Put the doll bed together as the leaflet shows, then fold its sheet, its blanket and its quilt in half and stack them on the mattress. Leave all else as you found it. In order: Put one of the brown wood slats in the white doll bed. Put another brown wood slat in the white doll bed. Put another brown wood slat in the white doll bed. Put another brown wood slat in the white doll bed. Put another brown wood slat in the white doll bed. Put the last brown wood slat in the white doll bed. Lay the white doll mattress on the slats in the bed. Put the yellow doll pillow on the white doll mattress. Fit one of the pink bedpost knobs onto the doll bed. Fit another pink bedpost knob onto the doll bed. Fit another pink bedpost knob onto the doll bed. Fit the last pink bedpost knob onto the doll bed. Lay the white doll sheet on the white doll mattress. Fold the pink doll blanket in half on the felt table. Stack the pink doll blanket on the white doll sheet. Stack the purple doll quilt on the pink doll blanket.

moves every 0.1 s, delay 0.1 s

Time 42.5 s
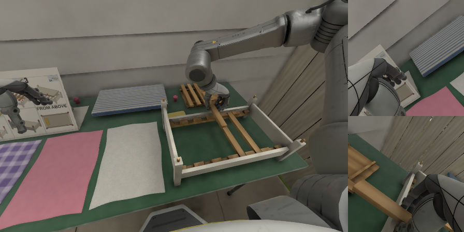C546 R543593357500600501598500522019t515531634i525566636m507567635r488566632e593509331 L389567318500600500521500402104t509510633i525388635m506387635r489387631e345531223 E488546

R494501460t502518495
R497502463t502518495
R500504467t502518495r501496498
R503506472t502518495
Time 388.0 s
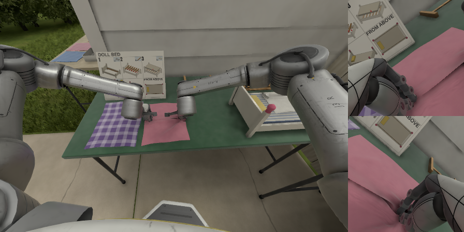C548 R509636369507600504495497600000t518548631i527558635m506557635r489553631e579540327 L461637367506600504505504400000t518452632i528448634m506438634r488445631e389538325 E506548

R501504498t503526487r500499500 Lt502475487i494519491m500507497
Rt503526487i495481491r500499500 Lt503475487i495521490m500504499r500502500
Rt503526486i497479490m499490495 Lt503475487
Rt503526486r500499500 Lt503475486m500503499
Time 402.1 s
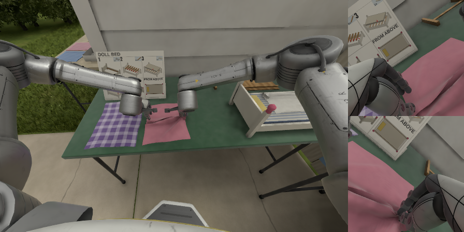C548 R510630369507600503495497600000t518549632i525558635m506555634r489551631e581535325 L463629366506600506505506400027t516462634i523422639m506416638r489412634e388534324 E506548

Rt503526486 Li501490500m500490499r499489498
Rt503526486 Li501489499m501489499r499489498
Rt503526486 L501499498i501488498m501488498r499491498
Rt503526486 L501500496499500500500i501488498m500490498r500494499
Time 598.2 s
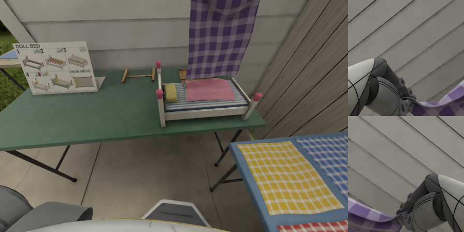C548 R566499387493585553491447584000t518545634i526555636m508553636r488551632e618478266 L514499381496585553509553416000t517458633i526450635m505451634r489449631e441457289 E506548

Rt504532483 Lt503471486 B502490498
Rt504532483 Lt503471486 B501495499
Rt504531484 Lt503471486
R498499499t504531484 Lt503471486
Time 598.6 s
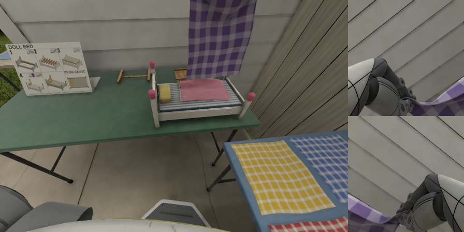C548 R566499387493585553491447584000t518546633i526555636m507547633r488551632e618478266 L514499381496585553509553416000t517458633i526450635m505451634r489449631e442457289 E506548

Rt504531484 Lt503471486
Rt504531484 Lt503471486
Rt504531484 Lt503471486
Rt504531484 Lt503471486
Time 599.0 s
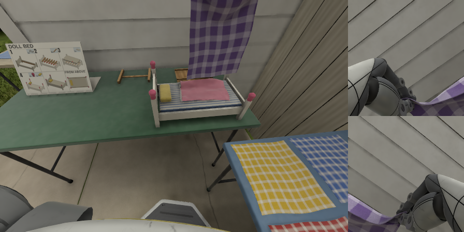C548 R566499387493585553491447584000t518546633i526555636m507547633r488551632e619478266 L514499381496585553509553416000t517458633i526450635m505451634r489449631e443457289 E506548

Rt504531484 Lt503471486
Rt504531484 Lt503471486
Rt504531484 Lt503471486
Rt504531484 Lt503471486
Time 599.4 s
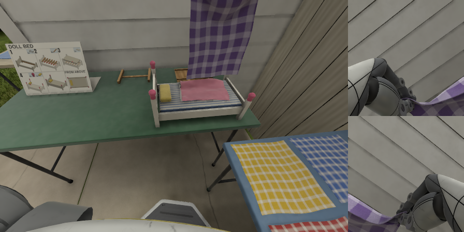C548 R566499387493585553491447584000t518546633i526555636m507547633r488551632e619478266 L514499381496585553509553416000t517458633i526450635m505451634r489449631e442457289 E506548

Rt504531484 Lt503471486
Rt504531484 Lt503471486
Rt504531484 Lt503471486
Rt504531484 Lt503471486
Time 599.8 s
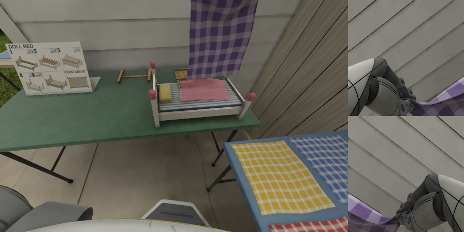C548 R566499387493585553491447584000t518546633i526555636m507547633r488551632e619478266 L514499381496585553509553416000t517458633i526450635m505451634r489449631e442457289 E506548

Rt504531484 Lt503471486
Rt504531484 Lt503471486
Rt504531484 Lt503471486
Rt504531484 Lt503471486
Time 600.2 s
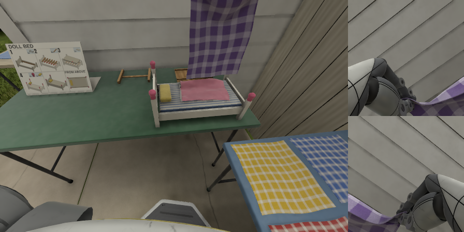C548 R566499387493585553491447584000t518546633i526555636m507547633r488551632e619478266 L514499381496585553509553416000t517458633i526450635m505451634r489449631e442457289 E506548

Rt504531484 Lt503471486
R498500498t504531484 L498500498t503471486
R498501497t504531484 L498501497t503471486
R499501496t504531484 L498501496499500500500t503471486
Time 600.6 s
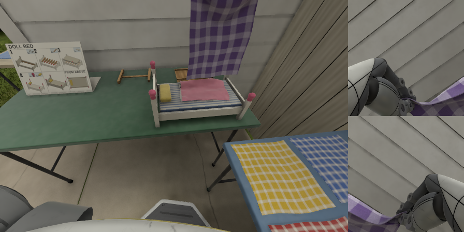C548 R566499387493585553491447584000t518546633i526555636m507547633r488551632e619478266 L514499381496585553509553416000t517458633i526450635m505451634r489449631e442457289 E506548

R499502495499500500500t504531484 L498501495t503471486
R498503494t504531484 L498503494t503471486
R497504493499500500500t504531484 L498504493499500500500t503471486
R497505492498500500500t504531484 L498504492t503471486
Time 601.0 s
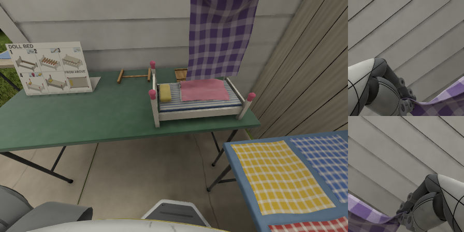C548 R566501385493585552491448585000t518546633i526555636m507547633r488551632e619478265 L514501379496585552509552415000t517458633i526449635m505451634r489449631e442457289 E506548

R498506492t504531484 L498505491498500499500t503471486
R498507491498500499500t504531484 L498505491t503471486
R498507490t504531484 L498506490498500500500t503471486
R498507490498500500500t504531484 L497506490498500500500t503471486
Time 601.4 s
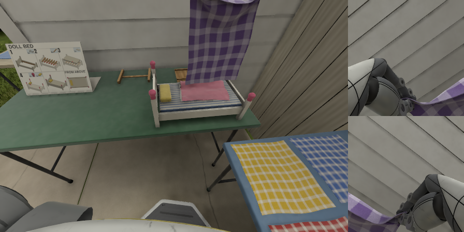C548 R566504381493587550491450586000t518546633i526555636m507547633r488551632e621478263 L513503376497586550509550414000t517458633i526449635m505451634r489449631e441456288 E506548

R497507489498499500500t504531484 L497506490498500500500t503471486
R497508489498499500500t504531484 L497506489498500500500t503471486
R497508490498500500500t504531484 L498506489498500500500t503471486
R498507490498500499500t504531484 L498507490498499500500t503471486
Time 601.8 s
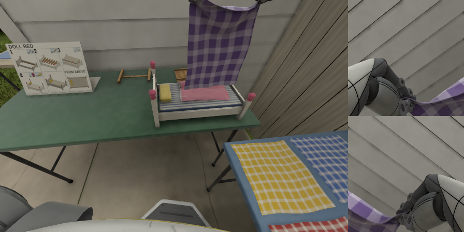C548 R565508377493588547490452587000t518546633i526555636m507547633r488551632e622479261 L513507371497588548509548413000t517458633i526449635m505451634r489449631e440456287 E506548

R498507489498500499500t504531484 L497507490498499499500t503471486
R497508490498500500500t504531484 L497507490498500499500t503471486
R497508490498500500500t504531484 L497507489498500500500t503471486
R498507490498500500500t504531484 L497506490498500500500t503471486
